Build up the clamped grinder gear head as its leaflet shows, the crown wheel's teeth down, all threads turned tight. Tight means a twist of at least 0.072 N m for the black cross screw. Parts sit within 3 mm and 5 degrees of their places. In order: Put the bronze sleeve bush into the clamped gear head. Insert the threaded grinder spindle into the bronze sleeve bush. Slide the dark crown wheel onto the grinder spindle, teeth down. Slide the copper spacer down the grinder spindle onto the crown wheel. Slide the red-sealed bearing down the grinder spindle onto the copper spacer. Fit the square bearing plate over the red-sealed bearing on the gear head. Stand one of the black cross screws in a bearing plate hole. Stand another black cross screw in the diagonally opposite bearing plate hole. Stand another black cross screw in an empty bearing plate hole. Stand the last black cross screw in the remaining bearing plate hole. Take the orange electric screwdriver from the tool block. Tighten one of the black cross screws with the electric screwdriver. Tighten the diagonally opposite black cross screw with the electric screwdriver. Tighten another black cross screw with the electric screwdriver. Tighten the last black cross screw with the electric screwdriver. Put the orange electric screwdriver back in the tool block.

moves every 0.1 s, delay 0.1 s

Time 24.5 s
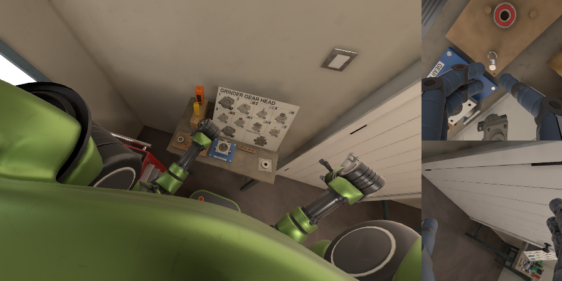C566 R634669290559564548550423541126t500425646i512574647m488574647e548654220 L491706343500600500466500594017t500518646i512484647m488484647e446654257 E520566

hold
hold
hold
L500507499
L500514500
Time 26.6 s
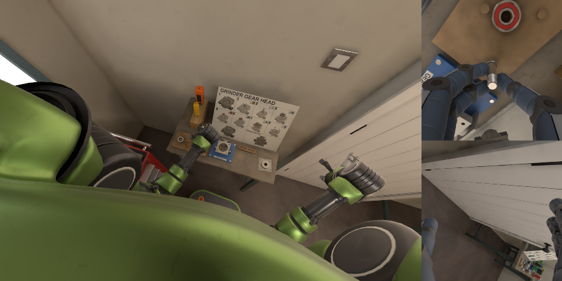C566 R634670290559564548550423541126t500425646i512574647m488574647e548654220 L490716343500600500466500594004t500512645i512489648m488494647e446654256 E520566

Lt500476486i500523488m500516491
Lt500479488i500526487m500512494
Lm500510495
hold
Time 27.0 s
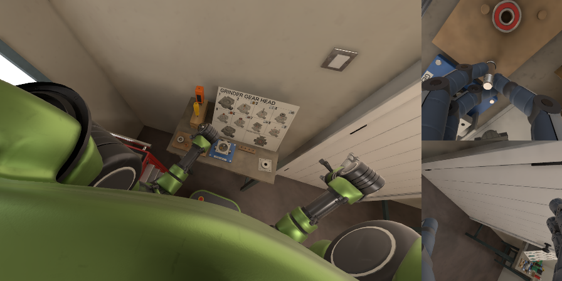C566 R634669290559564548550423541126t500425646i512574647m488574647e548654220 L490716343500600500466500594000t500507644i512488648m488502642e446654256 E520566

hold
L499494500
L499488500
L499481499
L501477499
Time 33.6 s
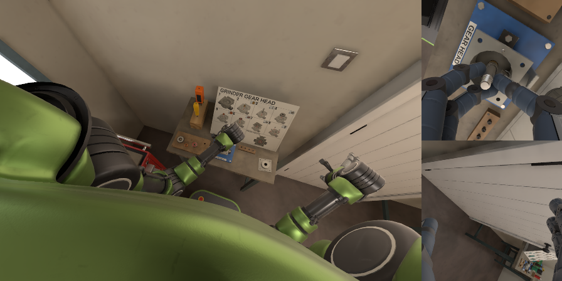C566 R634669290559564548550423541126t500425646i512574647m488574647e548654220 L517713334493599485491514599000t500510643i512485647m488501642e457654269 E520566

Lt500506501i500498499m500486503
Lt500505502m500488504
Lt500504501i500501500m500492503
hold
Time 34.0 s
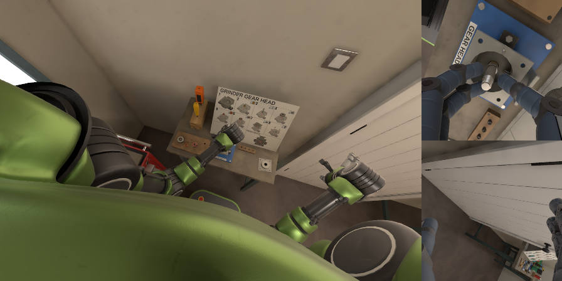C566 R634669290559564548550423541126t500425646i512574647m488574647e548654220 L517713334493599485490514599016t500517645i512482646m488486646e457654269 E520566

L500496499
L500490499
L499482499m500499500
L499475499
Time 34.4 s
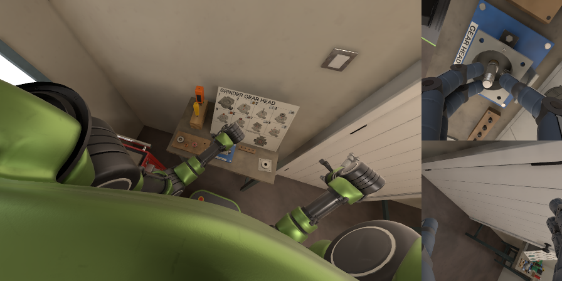C566 R634670290559564548550423541126t500425646i512574647m488574647e548654220 L517711334493599486491514599018t500518645i512483647m488484646e457654268 E520566

L494474500501498500500t500509500i500492500m500490500
L487479502501495500500t500510500i500491500m500490500
L473489505502490500500
L456499509503485500500
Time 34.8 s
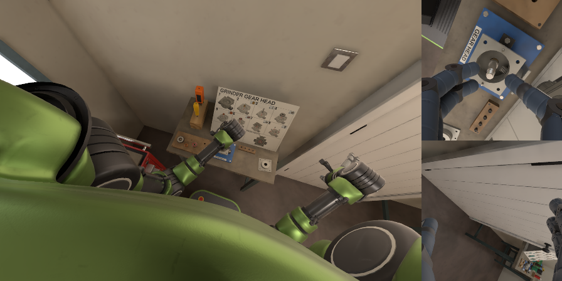C566 R634670290559564548550423541126t500425646i512574647m488574647e548654220 L515704334493599486487513598033t500526645i512476647m488476647e456654268 E520566

L443507512504481500500
L435511513505479500500
L434512513505478500500
L434512513505478500500
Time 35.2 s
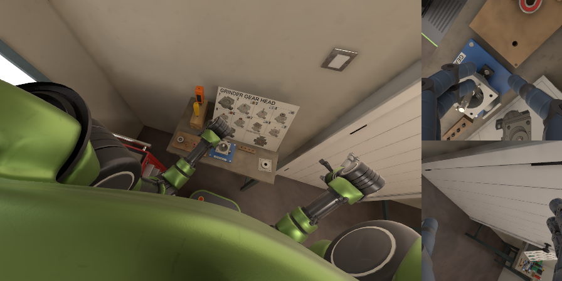C566 R634669290559564548550423541126t500425646i512574647m488574647e548654220 L497706338497599489466509594037t500528645i512474647m488474647e450655263 E520566

L435512513505478500500
L435512513505478500500
L435512513505478500500
L434511513505478500500
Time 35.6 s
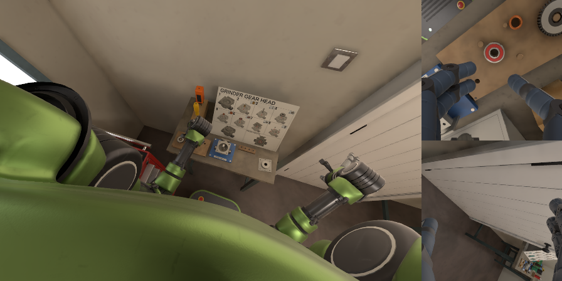C566 R634670290559564548550423541126t500425646i512574647m488574647e548654220 L472710344500600495441504581037t500528645i512474647m488474647e446654254 E520566

L439511511505480501500
L447509510505482501500
L462507507503487501500
L478504504
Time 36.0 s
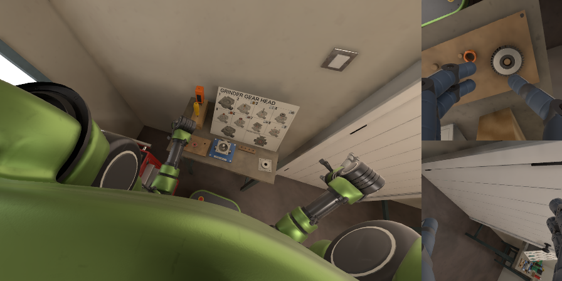C566 R634669290559564548550423541126t500425646i512574647m488574647e549654220 L456714348501600499426501567037t500528645i512474647m488474647e448654252 E520566

L491501501501497501500
hold
hold
hold
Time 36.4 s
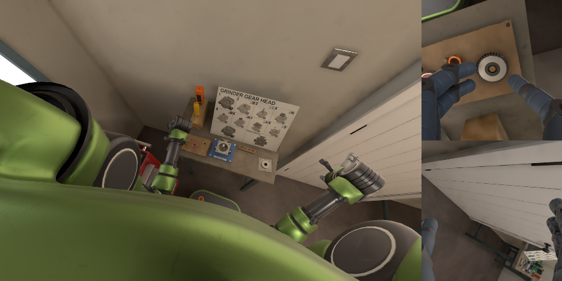C566 R634670290559564548550423541126t500425646i512574647m488574647e548654220 L452714348500600500423500564037t500528645i512474647m488474647e448654252 E520566

L500507499
L500514499
L500517499
L499513500
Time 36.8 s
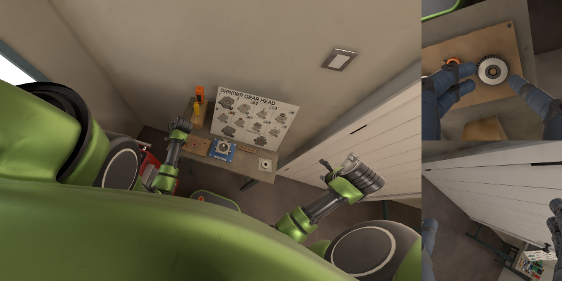C566 R634669290559564548550423541126t500425646i512574647m488574647e549654220 L452718348500600500423500564037t500528645i512474647m488474647e448654253 E520566

L499507500
hold
hold
Lt500497500i500504500m500504500
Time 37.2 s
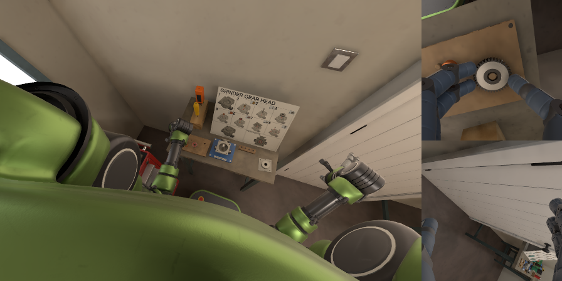C566 R634669290559564548550423541126t500425646i512574647m488574647e548654220 L452720348500600500423500564037t500528645i512474647m488474647e448654253 E520566

Lt500496500i500505500m500505500
Lt500496500i500505500m500505500
L500500499t500496500i500505500m500505500
Lt500496500i500505500m500505500
Lt500496500i500501500m500505500
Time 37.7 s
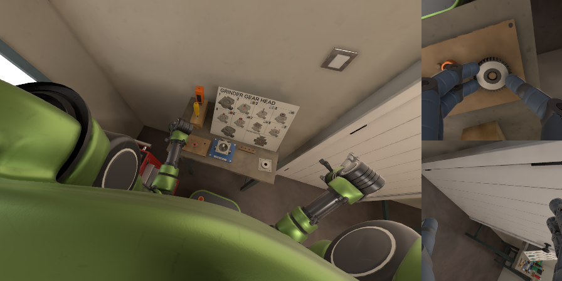C566 R634670290559564548550423541126t500425646i512574647m488574647e548654220 L452720349500600500423500564029t500524645i512478647m488478647e448654253 E520566

Lt500500501m500502500
Lt500497499i500504499m500503499
Lt500494498i500506498m500506498
Lt500491497i500508497m500508497
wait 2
L499496499i500508498
L499492499
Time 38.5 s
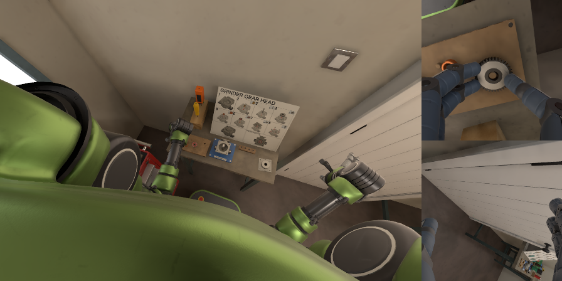C566 R634670290559564548550423541126t500425646i512574647m488574647e548654220 L452719349500600500423499564027t500523645i512479647m488479647e448654253 E520566

L499486499
L501482498500501500500
L507479497500504500500
L516480495500508500500
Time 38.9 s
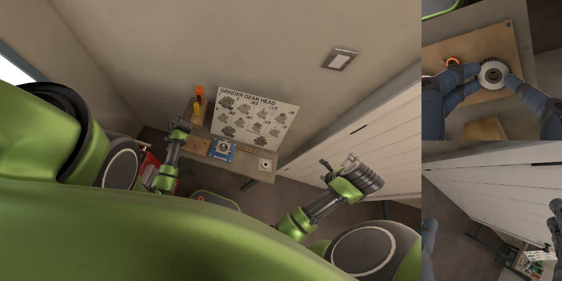C566 R634669290559564548550423541126t500425646i512574647m488574647e549654220 L452715348500600500424500564027t500523645i512479647m488479647e448654252 E520566

L533482491500512500500
L550485487500514499500
L562486484500517499500
L566487482500519499500
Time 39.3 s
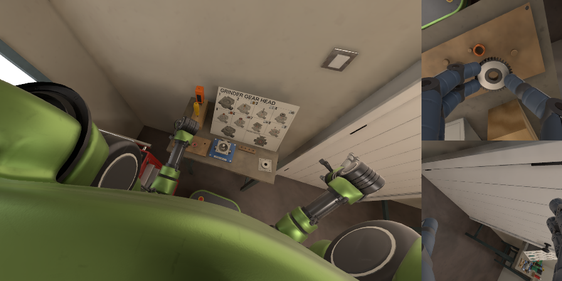C566 R634669290559564548550423541126t500425646i512574647m488574647e549654220 L464709346500600500433499574027t500523645i512479647m488479647e446654251 E520566

L567487482500520500500
L567487483500521500500
L568487483499521499500
L568487483499521499500
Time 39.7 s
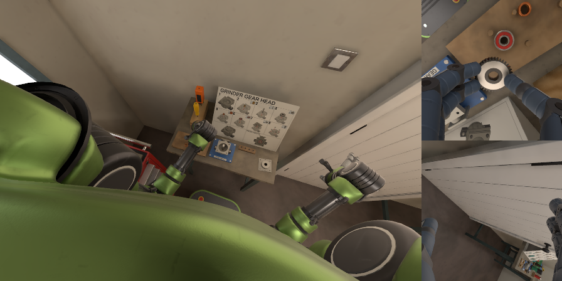C566 R634670290559564548550423541126t500425646i512574647m488574647e548654220 L489705339499600501455499589027t500523645i512479647m488479647e444654255 E520566

L568487482499519499500
L565488483500517499500
L554492486500515499500
L539496489500514499500
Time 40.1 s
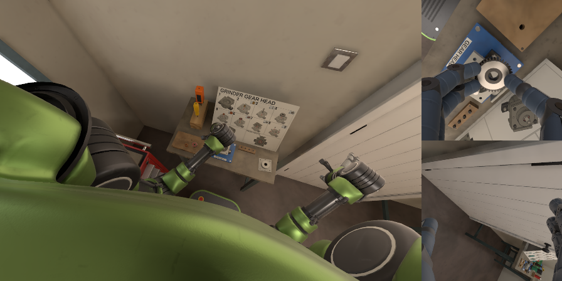C566 R634670290559564548550424541126t500425646i512574647m488574647e548654220 L511701334500600501474499597027t500523645i512479647m488479647e449655262 E520566

L521499493
L509499497500505499500
hold
hold
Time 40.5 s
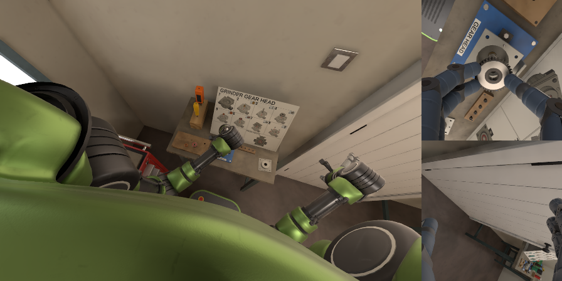C566 R634670290559564548550423541126t500425646i512574647m488574647e548654220 L516701332500600500482500598027t500523645i512479647m488479647e451655263 E520566

hold
L499503499
L500507498
L499511498
L499514499
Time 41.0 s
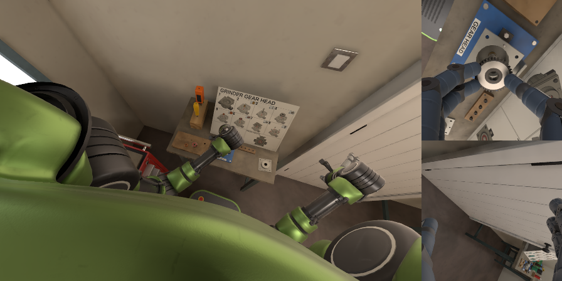C566 R634670290559564548550424541126t500425646i512574647m488574647e548654220 L516702332500600500482500598027t500523645i512479647m488479647e451655263 E520566

L499515499
L499516499
L499516499
L499515499
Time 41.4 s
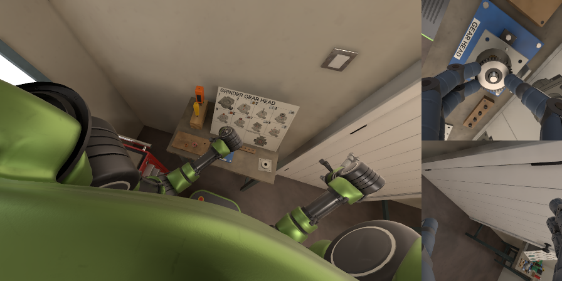C566 R634670290559564548550423541126t500425646i512574647m488574647e548654220 L516707332500600500482500598027t500523645i512479647m488479647e450655263 E520566

L499513499
L499511499m500507498
Lt500494498i500505498m500504498
Lt500500499i500499499m500498499
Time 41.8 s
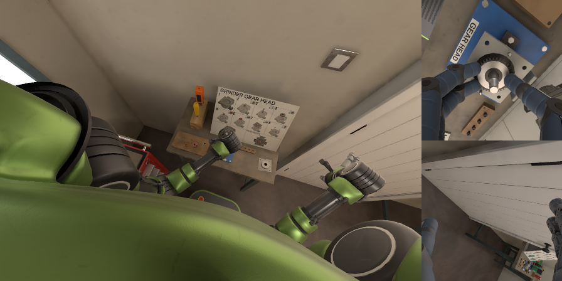C566 R634670290559564548550423541126t500425646i512574647m488574647e548654220 L516712332500600500482500598027t500523645i512479647m488479647e450655263 E520566

Lt500504500i500495500m500495500
Li500494500m500494500
Li500494500
L499500499i500495500
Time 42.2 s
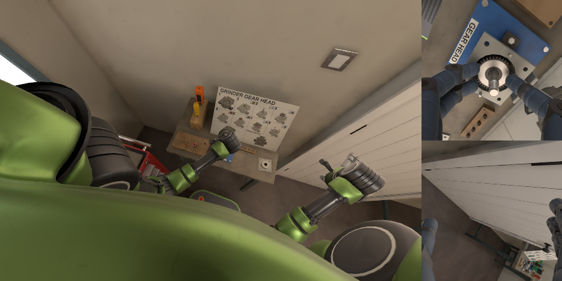C566 R634670290559564548550423541126t500425646i512574647m488574647e548654220 L516713332500600500482500598033t500526645i512477646m488476646e450655263 E520566

Li500496500
Li500498500
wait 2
L499491499i500500501
L499480499m500500501
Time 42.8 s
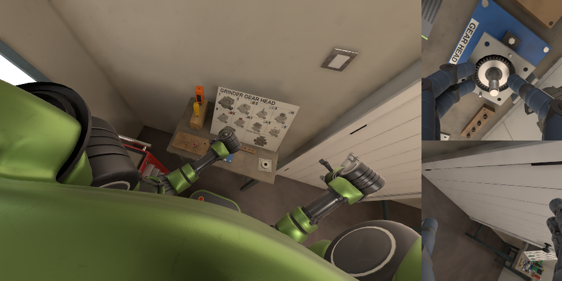C566 R634670290559564548550423541126t500425646i512574647m488574647e548654220 L516713332500600500482500598037t500527645i512473646m488474646e450655263 E520566

L499468500i500501500
L498462500t500496500i500504500m500504500
L491468501500497500500t500488500i500513500m500512500
L481481502500493500500m500513500
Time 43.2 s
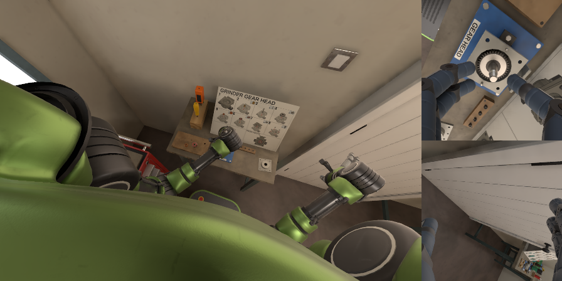C566 R634670290559564548550423541126t500425646i512574647m488574647e548654220 L516704332500600500482500598036t500526645i512473647m488474647e450655263 E520566

L463498504500488500500t500498500i500502500m500502500
L448509505500484500500t500496499i500504499m500505499
L438516506500481500500t500497500i500504499
L434518507500480501500t500497499i500504499
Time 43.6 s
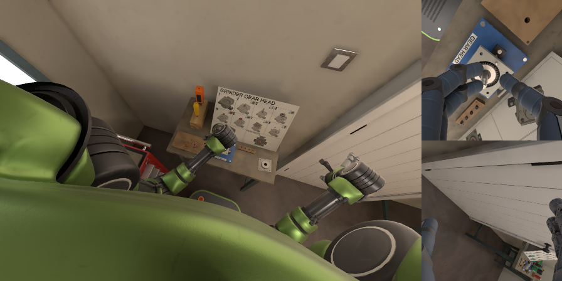C566 R634670290559564548550424541126t500425646i512574647m488574647e548654220 L504702334501600500469500595017t500517645i512483647m488484647e445654257 E520566

L434519507500480501500t500495498i500505498m500505498
L434519508500481501500t500499500i500502500m500501500
L434520507500480500500t500499500i500501500m500501500
L436519507500480500500t500497500i500502500m500502500
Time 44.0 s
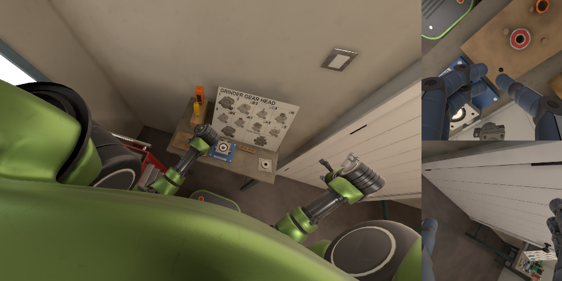C566 R634669290559564548550423541126t500425646i512574647m488574647e549654220 L484707336500600500450500587008t500513644i512487645m488488645e442654252 E520566

L443517506501481501500t500493497i500505498m500505498
L453514505501485501500t500501500i500500501m500500501
L469509502501490501500t500504502m500497501
L484504501
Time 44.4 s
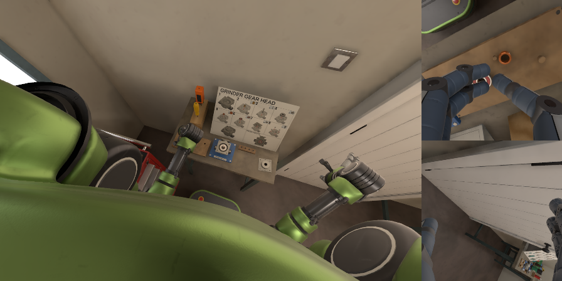C566 R634669290559564548550423541126t500425646i512574647m488574647e549654220 L465713339501600500432501574002t500509643i512490645m488490645e443653246 E520566

hold
hold
hold
hold
hold
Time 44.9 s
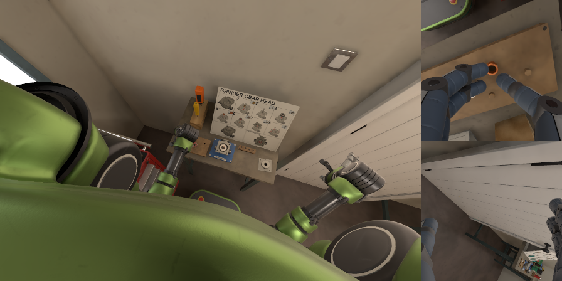C566 R634670290559564548550423541126t500425646i512574647m488574647e548654220 L461715339500600500429500571010t500514646i512488647m488487646e444653245 E520566

L500507499
L500513499
L500515499
L500511499
L500506499
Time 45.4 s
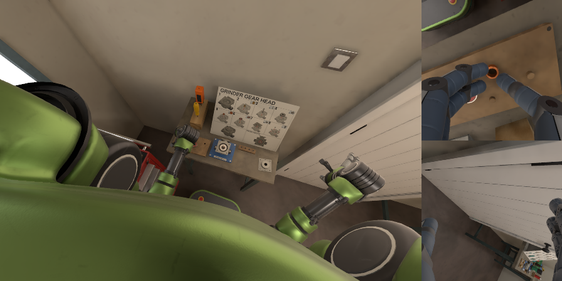C566 R634670290559564548550423541126t500425646i512574647m488574647e548654220 L461718339500600500429500571010t500514646i512488647m488487646e444653246 E520566

L500502499500500500500
hold
L499500499t500496500i500504500m500504500
Lt500495500i500505500m500505500
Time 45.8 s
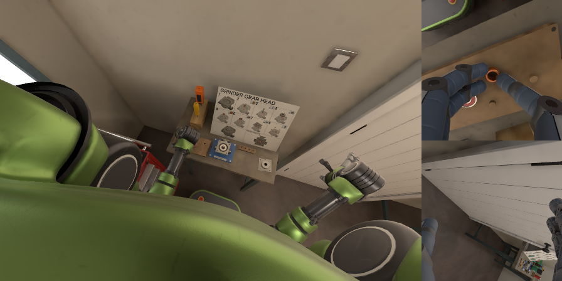C566 R634670290559564548550423541126t500425646i512574647m488574647e548654220 L461720339500600500429500571010t500514646i512488647m488487646e444653246 E520566

Lt500495500i500505500
Lt500495500i500506500m500505500
Lt500495500i500501500m500505500
Lt500498499i500502499m500501499
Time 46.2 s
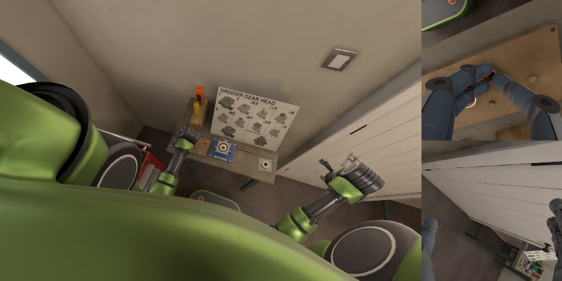C566 R634670290559564548550423541126t500425646i512574647m488574647e548654220 L461719339500600500429500571000t500508646i512492647m488491647e444653246 E520566

Lt500497498i500503498m500503498
Lt500495496i500505497m500504497
Lt500495497i500504498m500504498
Lt500495498
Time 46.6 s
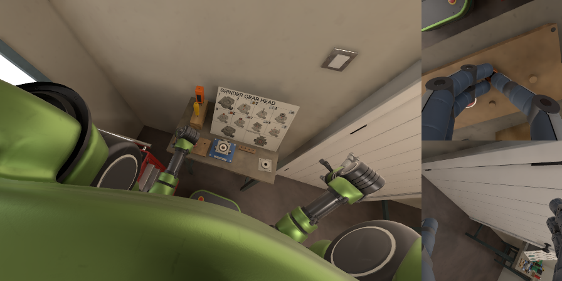C566 R634670290559564548550423541126t500425646i512574647m488574647e548654220 L461720339500600500429500571000t500508645i512493647m488492646e444653246 E520566

hold
L500497499
L500493499
L500488500
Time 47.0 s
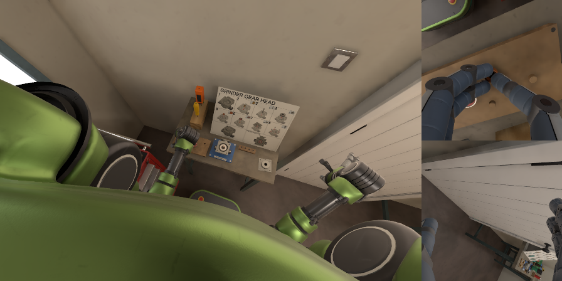C566 R634670290559564548550423541126t500425646i512574647m488574647e548654220 L461719339500600500429500571000t500508645i512493647m488492646e444653246 E520566

L500483500
L503481499500501500500
L509480498500503500500
L521481497500508500500
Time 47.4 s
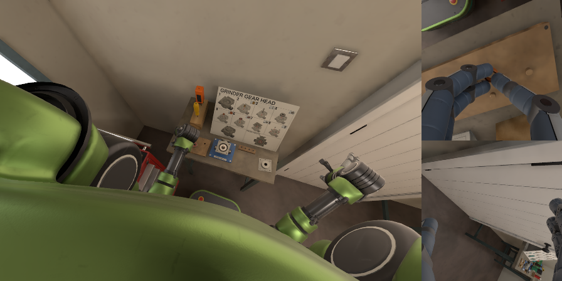C566 R634669290559564548550423541126t500425646i512574647m488574647e549654220 L462714339500600500430500571000t500508645i512493647m488492646e444653246 E520566

L534484495500513500500
L546487494500517500500
L553487493500517500500
L558487493500516500500t500494497i500505498
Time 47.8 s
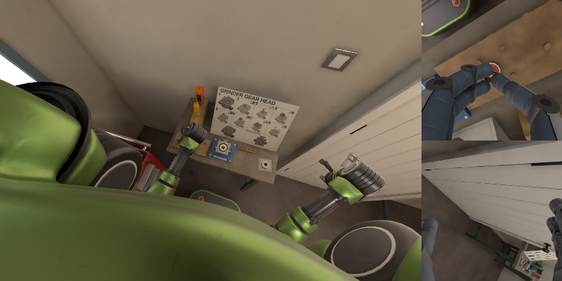C566 R634669290559564548550423541126t500425646i512574647m488574647e549654220 L473709338499600500441499581000t500508645i512493647m488492646e442653247 E520566

L559487492499517499500
L560487492499517499500
L559487492499517499500
L559487492500516499500
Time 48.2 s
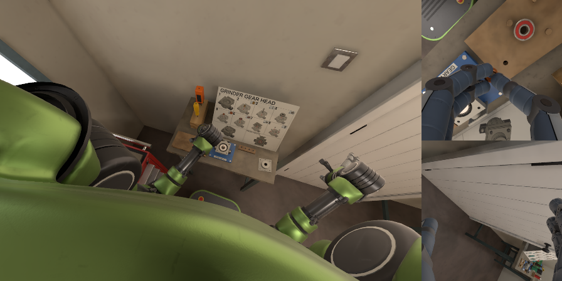C566 R634670290559564548550423541126t500425646i512574647m488574647e548654220 L496704335499600500460500592000t500508645i512493647m488492646e444654256 E520566

L556487492500517499500
L549490493500517499500
L538494494500514499500
L525499496500510499500
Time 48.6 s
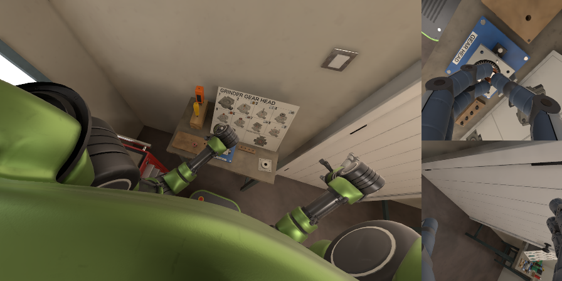C566 R634670290559564548550424541126t500425646i512574647m488574647e548654220 L513701333500600500478500598000t500508645i512493647m488492646e450655262 E520566

L513500498
hold
hold
L499500499
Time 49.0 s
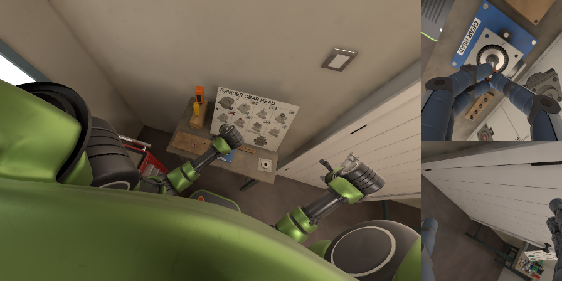C566 R634670290559564548550423541126t500425646i512574647m488574647e548654220 L517701333500600500483500598000t500508645i512493647m488492646e451655263 E520566

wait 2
L499502499
L499504499
L499505499
L499506500
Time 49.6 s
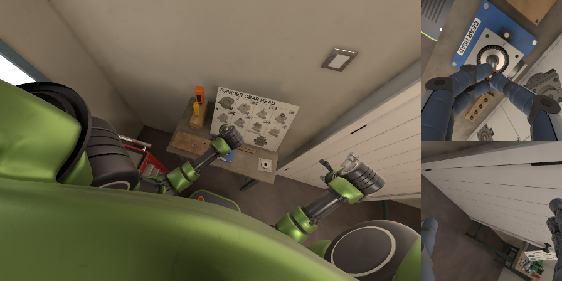C566 R634670290559564548550423541126t500425646i512574647m488574647e548654220 L517702332500600500482500598000t500508645i512493647m488492646e451655263 E520566

L499506500
L499506499
L499506499
L499506499t500495498
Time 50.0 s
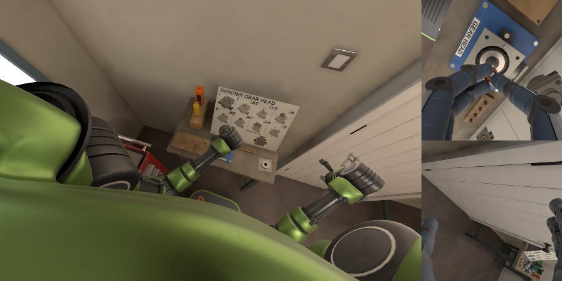C566 R634670290559564548550423541126t500425646i512574647m488574647e548654220 L517704333500600500483500598000t500508645i512493647m488492646e451655263 E520566

Lt500497499i500502499m500502499
Lt500503500i500498500m500498500
Lt500506501i500494500m500495500
Lt500507501
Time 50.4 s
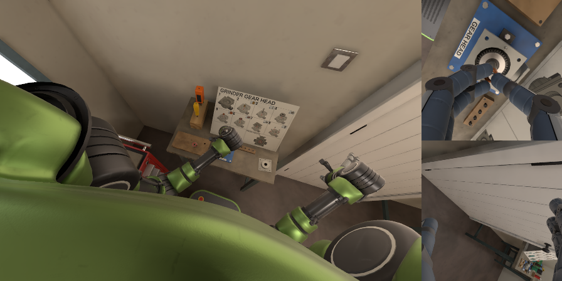C566 R634670290559564548550423541126t500425646i512574647m488574647e548654220 L516705332500600500483500598000t500508645i512493646m488491646e451655263 E520566

hold
hold
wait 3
L499497499
L499495499
